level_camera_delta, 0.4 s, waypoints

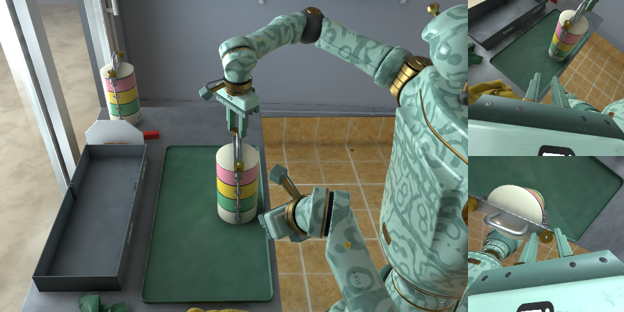R 11 667 911, 0 100 0, -64 0 77, 34. L 76 644 588, -35 71 62, 87 0 50, 22. Base. Camera 906, 0 64 77, 100 0 0

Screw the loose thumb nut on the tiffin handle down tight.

R500500500500403499500 L500500500 B500500500
